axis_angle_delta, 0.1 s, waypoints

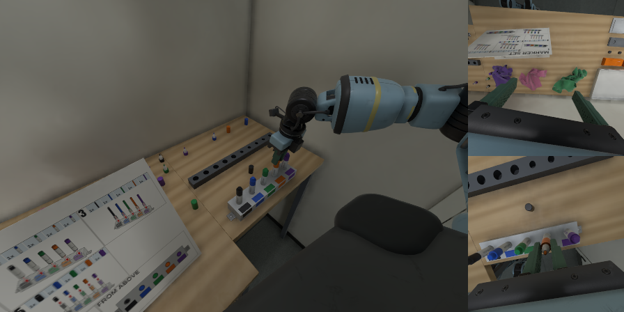R 477 -391 118, 15 3 -99, 17 -99 0, 19. L 464 374 490, 0 0 -100, 0 100 0, 110. Base. Head -31 42. Camera 182 -43 525, 63 -38 -67, -51 -86 0

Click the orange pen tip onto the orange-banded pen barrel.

right position: 0.0 0.0 0.0; rotation: 0.17 0.99 0.01 0.4; gripper: 3.4
left position: 0.0 0.0 0.1
base: 0.0 0.0 0.0
head: 0.2 -0.1
